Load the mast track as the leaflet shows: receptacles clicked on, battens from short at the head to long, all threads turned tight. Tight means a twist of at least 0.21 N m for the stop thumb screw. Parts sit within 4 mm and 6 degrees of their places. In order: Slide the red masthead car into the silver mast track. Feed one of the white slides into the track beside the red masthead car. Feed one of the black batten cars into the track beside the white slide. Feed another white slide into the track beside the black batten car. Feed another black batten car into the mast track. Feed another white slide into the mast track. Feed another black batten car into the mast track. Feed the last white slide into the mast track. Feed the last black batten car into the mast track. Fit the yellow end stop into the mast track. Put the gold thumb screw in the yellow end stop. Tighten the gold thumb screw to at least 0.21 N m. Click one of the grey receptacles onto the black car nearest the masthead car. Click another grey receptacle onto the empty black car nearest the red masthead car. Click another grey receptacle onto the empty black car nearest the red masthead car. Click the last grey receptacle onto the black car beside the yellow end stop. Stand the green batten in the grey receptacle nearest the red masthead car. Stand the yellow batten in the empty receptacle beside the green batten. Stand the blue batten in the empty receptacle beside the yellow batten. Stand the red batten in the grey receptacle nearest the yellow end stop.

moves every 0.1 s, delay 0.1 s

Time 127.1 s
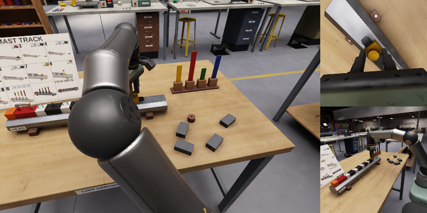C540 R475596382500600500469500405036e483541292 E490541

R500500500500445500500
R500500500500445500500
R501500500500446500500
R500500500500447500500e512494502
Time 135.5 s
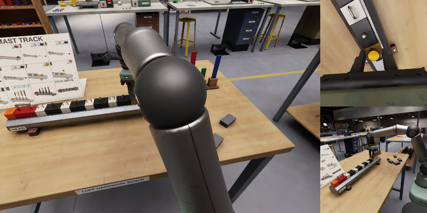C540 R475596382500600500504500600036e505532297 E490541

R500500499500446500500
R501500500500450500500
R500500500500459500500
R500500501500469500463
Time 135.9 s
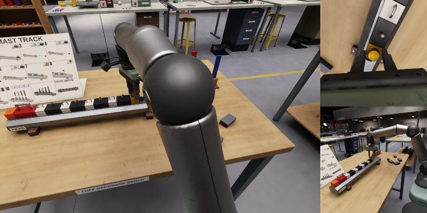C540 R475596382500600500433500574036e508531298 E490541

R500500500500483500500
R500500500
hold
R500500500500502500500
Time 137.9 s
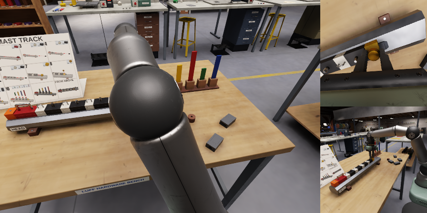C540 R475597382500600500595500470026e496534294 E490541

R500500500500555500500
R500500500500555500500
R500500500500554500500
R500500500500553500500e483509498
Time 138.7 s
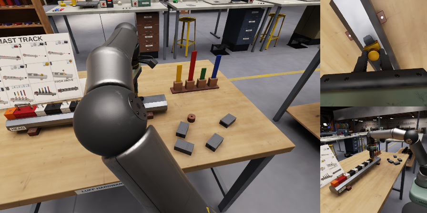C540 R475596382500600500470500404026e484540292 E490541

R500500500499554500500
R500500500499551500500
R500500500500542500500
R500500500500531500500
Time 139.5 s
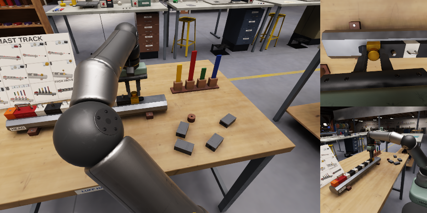C540 R475596382500600500403500474026e474547292 E490541

hold
hold
hold
R500500500500498500500
R500500500500488500500
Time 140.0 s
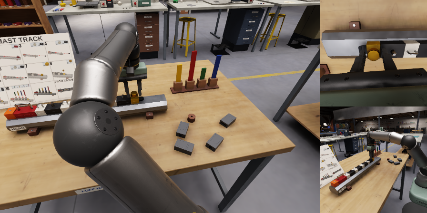C540 R475596382500600500404500474036e474547292 E490541

R500500500500476500500
R500500500500463500500e509492500
R500500500500452500500
R500500500500447500500
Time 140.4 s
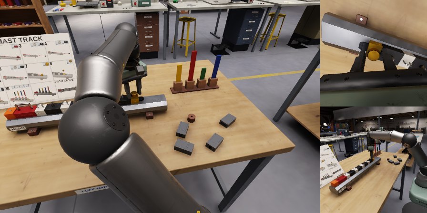C540 R475597382500600500424500435036e477545292 E490541

R501500500500445500500
R500500500500445500500
R500500500500445500500e514491501
R500499500500446500500
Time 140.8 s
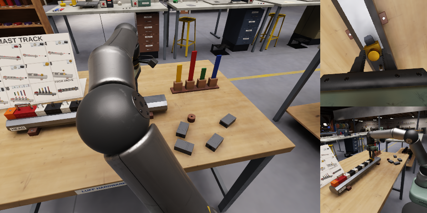C540 R475597382500600500508500400036e486539292 E490541

R500500500500447500500
R500500500500446500500
R500500500500445500500
R500500500500446500500e511495502
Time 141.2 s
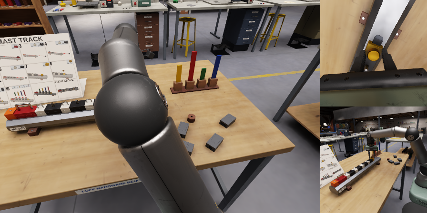C540 R475597382500600500572500431036e492536293 E490541

R500499500500447500500
R499500500500446500500
R501500500500445500500
R500500500500445500500
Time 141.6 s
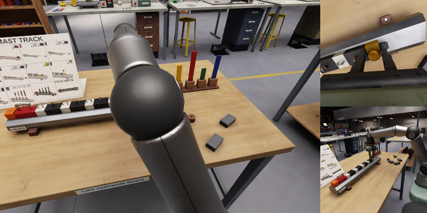C540 R475597382500600500600500506036e497534294 E490541

R500500500500445500500e508498503
R500500500500446500500
R500500500500447500500
R501499500500447500500
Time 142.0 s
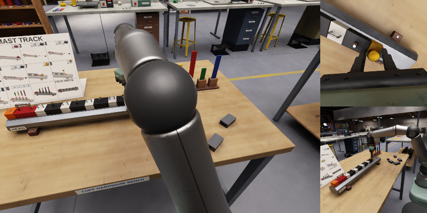C540 R475597382500600500563500578036e502532295 E490541

R500500500500445500500
R499500500500444500500
R500500500500445500500e505499502
R500500500500446500500
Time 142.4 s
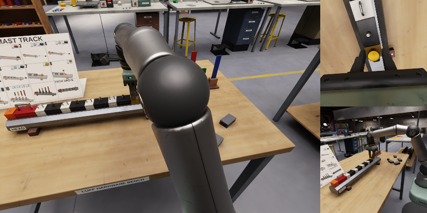C540 R475597382500600500484500599036e506531297 E490541

R500500500500449500500
R501500500500458500500
R500500500500469500463
R499500500500483500500
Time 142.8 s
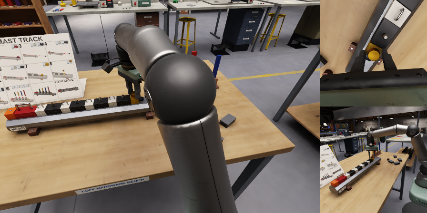C540 R475597382500600500421500561027e509531298 E490541

hold
hold
R500500500500502500500
R500500500500512500500
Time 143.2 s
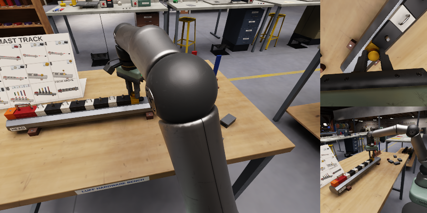C540 R475597382500600500419500558026e509531298 E490541

R500500500500524500500
R500500500500538500500
R500500500500548500500e492501496
R500500500500553500500
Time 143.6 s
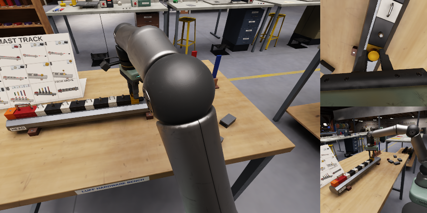C540 R475597382500600500460500592026e507531297 E490541

R500500500500555500500
R500500500500555500500
R500500500500555500500
R500500500500554499500e489503496
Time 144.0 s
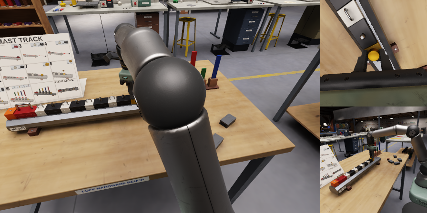C540 R475597382499600500532500595026e505532297 E490541

R500500500500554499500
R500500500500554500500
R500500500500554500500
R500500500500554500500e488503496
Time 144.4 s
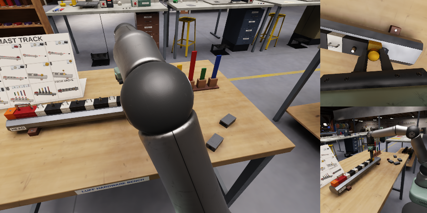C540 R475597382500600500591500541026e500533295 E490541

R500500500500554500500
R500500500500554500500
R500500500500555500500
R500500500500555500500e486506496
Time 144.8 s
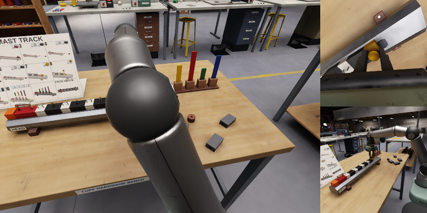C540 R475597382500600500592500460026e496534294 E490541

R500500500500555500500
R500500500500554500500
R500500500500553500500
R500500500500554499500e482510498
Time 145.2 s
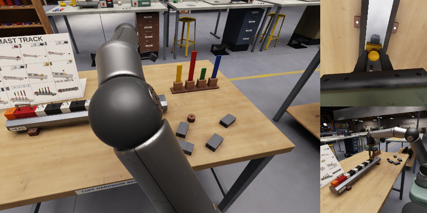C540 R475597382499600500532500405026e490537292 E490541

R500500500500555499500
R500500500500555500500
R500500500500555500500
R500500500500554500500e481514500
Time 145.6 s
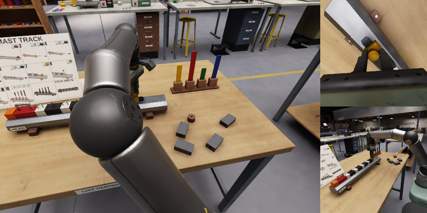C540 R475597382500600500451500413026e483541292 E490541

R500500500500551500500
R500500500500542500500
R500500500500531500500
R500500500500517500500
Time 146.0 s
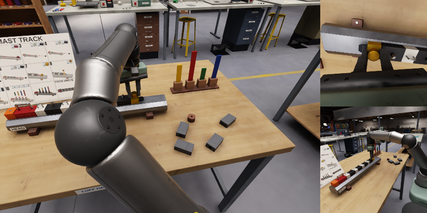C540 R475597382500600500405500469026e475547292 E490541

hold
hold
R500500500500500500510
hold
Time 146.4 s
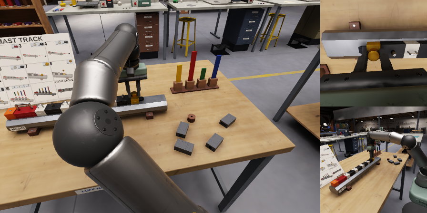C540 R475597382500600500403500474026e474547292 E490541

hold
hold
R500500500500498500500
R500500500500488500500
R500500500500476500500
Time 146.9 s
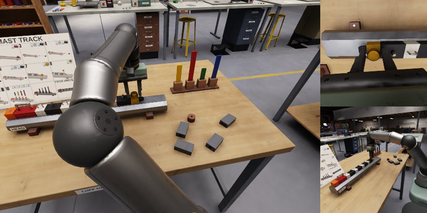C540 R475597382500600500404500471036e475547292 E490541

R500500500500462500500e510492500
R500500500500452500500
R500500500500447500500
R501500500500445500500
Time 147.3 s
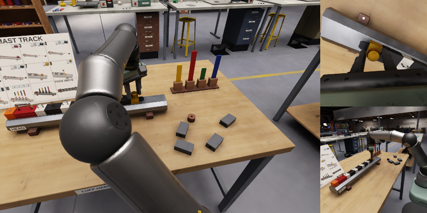C540 R475597382500600500439500421036e481542292 E490541

R500500500500445500500
R499500500500445500500e514491502
R500499500500446500500
R500500500500447500500
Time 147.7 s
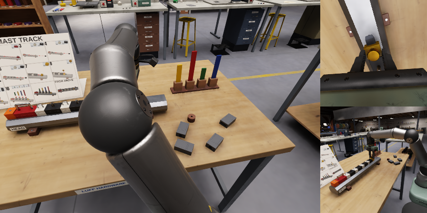C540 R475597382500600500509500400036e487538292 E490541

R501500500500447500500
R500500500500446500500
R500500500500446500500e511496503
R500500500500447500500
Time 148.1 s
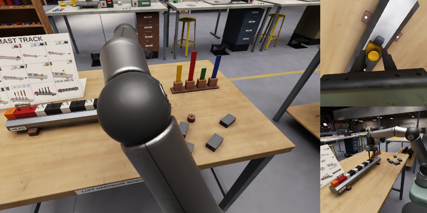C540 R475597382500600500579500438036e494535293 E490541

R499500500500446500500
R501499500500445500500
R500500500500445500500
R500500500500445500500e507498503
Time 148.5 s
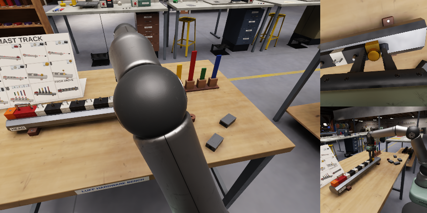C540 R475597382500600500599500517036e499533294 E490541

R500500500500446500500
R499500500500447500500
R501500500500446500500
R500500500500445500500
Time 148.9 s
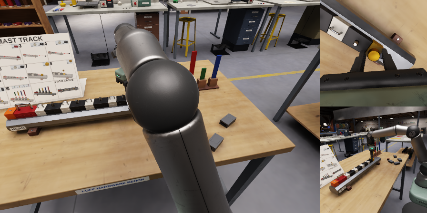C540 R475597382500600500555500584036e503532296 E490541

R500500500500445500500
R500500501500445500500
R500500500500446500500e504499502
R500500500500449500500
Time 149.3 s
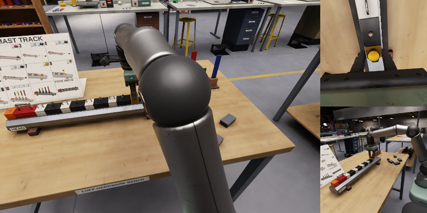C540 R475597382500600500474500596036e507531298 E490541

R499500500500458500500
R501499500501469500464
R500499499501483500500
R500500500500495500500
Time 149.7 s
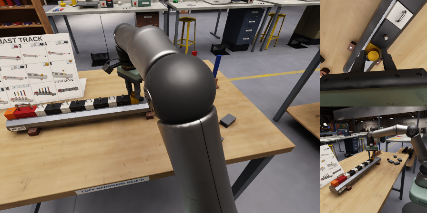C540 R475597382500600500421500561027e509531298 E490541

hold
R500500500500502500500
R500500500500511500500
R500500500500523500500
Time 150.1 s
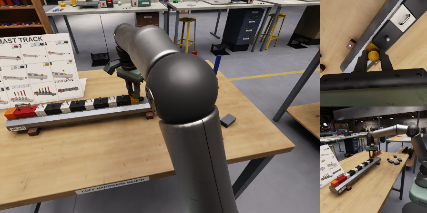C540 R475597382500600500419500558026e509531298 E490541

R500500500500537500500
R500500500500548500500
R500500500500552500500e491502497
R500500500500552500500
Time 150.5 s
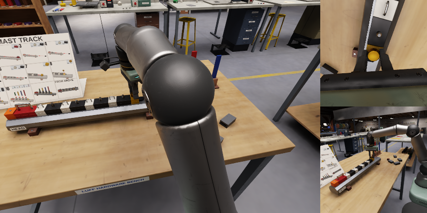C540 R475597382500600500459500591026e507531297 E490541

R500500500500553500500
R500500500500553500500
R500500500500552500500
R500500500500552500500e489502496
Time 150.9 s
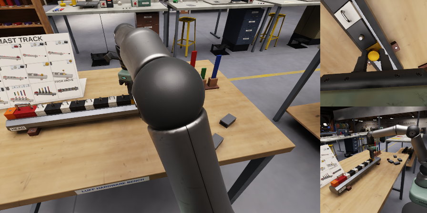C540 R475597382500600500537500593026e504532296 E490541

R500500500500553500500
R500500500500554500500
R500500500500553500500
R500500500500551500500
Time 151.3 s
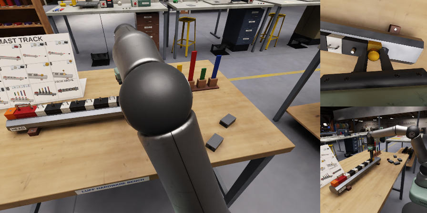C540 R475597382500600500593500537026e500533295 E490541

R500500500500552500500e487505496
R500500500500553500500
R500500500500553500500
R500500500500552500500
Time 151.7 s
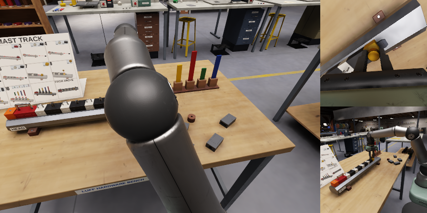C540 R475597382500600500591500459026e495535294 E490541

R500500500500552500500
R500500500500553500500e484507497
R500500500500552500500
R500500500500548500500
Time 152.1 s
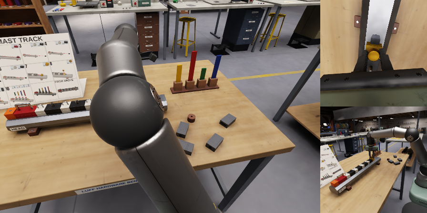C540 R475597382500600500534500406026e489537292 E490541

R500500500500540500500
R500500500500534499500
R500500500500530499500e488508499
R500500500500528500500
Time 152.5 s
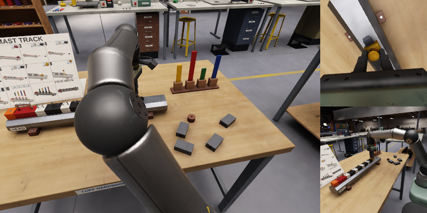C540 R475597382500600500466500406026e483541292 E490541

R500500500500528500500
R500500500500527500500
R500500500500522500500
R500500500500516500500
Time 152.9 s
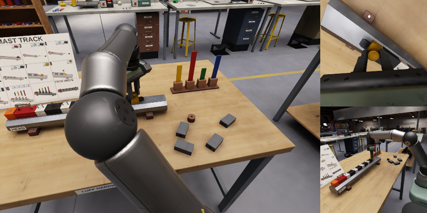C540 R475597382500600500436500424027e480543292 E490541

R500500500500509500500
hold
hold
R500500500500508500500
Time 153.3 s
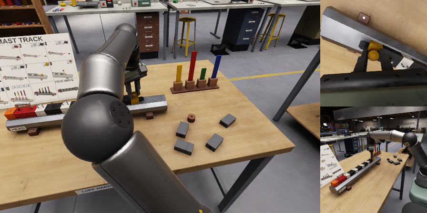C540 R475597382500600500425500434026e479544292 E490541

R500500500500515500500
R500500500500521500500e490508500
R500500500500525500500
R500501500500523500500
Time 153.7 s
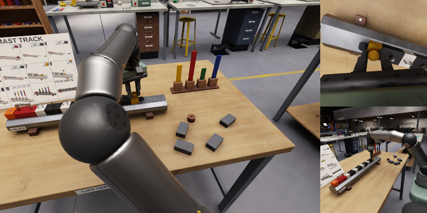C540 R475597382500600500414500449027e477545292 E490541

R500501499500518500500
R500501500500510500500
R500501500500504500500
hold
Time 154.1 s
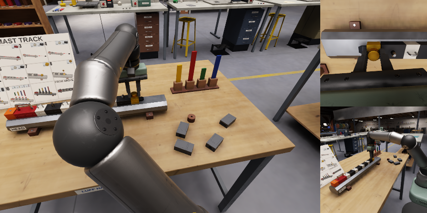C540 R475597382500600500404500472027e474547292 E490541

hold
R500501500500501500510
hold
hold
